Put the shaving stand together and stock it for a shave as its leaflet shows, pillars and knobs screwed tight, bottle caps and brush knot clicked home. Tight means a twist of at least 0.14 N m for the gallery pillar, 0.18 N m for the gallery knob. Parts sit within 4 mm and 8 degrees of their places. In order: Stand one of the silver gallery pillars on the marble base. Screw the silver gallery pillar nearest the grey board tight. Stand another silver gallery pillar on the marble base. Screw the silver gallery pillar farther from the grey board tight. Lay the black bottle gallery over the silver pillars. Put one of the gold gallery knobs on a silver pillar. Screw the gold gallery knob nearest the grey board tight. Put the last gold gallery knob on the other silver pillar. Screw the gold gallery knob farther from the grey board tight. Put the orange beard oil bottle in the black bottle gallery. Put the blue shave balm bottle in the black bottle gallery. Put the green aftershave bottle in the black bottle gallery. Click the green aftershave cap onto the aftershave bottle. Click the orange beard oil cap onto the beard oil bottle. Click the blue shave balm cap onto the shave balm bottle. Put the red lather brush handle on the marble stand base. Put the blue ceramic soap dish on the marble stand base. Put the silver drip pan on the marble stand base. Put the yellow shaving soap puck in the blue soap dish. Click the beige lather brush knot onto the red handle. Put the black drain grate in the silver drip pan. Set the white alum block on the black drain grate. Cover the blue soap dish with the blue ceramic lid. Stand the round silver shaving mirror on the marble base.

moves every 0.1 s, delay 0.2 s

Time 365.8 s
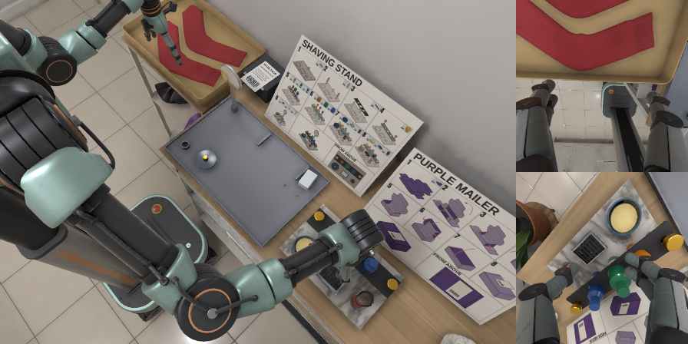C565 R548722298502600500509500600066t500458645i512541647m488541647e478647264 L422720463500600500569500428126t500575645i512426647m488426647e366677410

R494490529500551500500
R493492531500552500500
R493494531500552500500
R494497530500551500500
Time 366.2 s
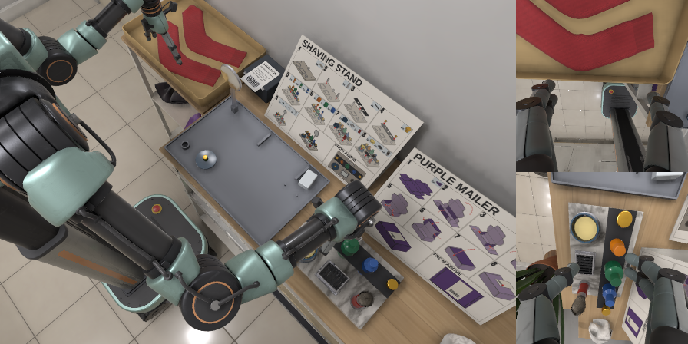C565 R547717310501600499574500567066t500458645i512541647m488541647e478651270 L422720463500600500569500428126t500575645i512426647m488426647e366677410

R494499530501551500500
R493501531501553500500
R493503530500552500500
R493504529500551500500
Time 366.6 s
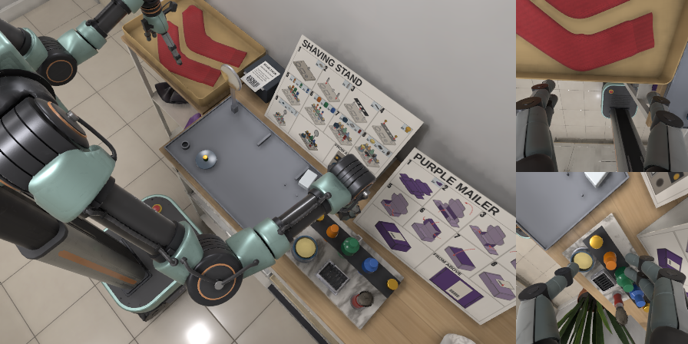C565 R544717323500600500600500498066t500458645i512541647m488541647e478658281 L422720464500600500569500428126t500575645i512426647m488426647e366677410

R493506529500551500500
R494508530500551499500
R494509530500551499500
R493511530500551500500
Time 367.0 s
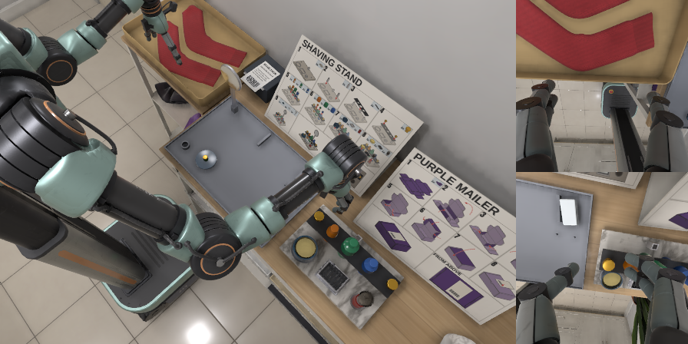C565 R542719336499600500573500431066t500458645i512541647m488541647e476663292 L422720463500600500569500428126t500575645i512426647m488426647e366677410

R493514530500550500500
R494518530500548499500
R494522529500547499500
R494527528500546499500
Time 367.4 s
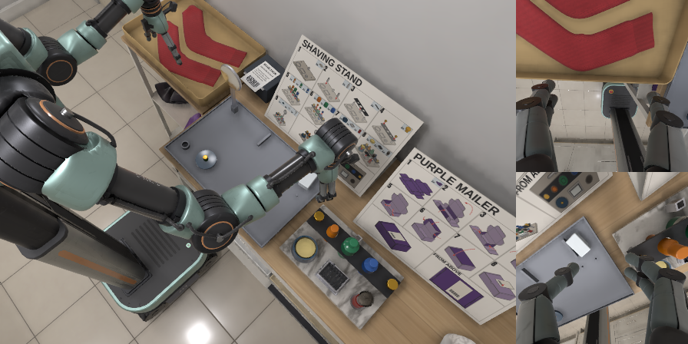C565 R540725349499600500507500400066t500458645i512541647m488541647e474666305 L422720464500600500569500428126t500575645i512426647m488426647e366677410

R494530523500540499500
R496529514500530500500
R498522506500519500500
R499510501500508499500
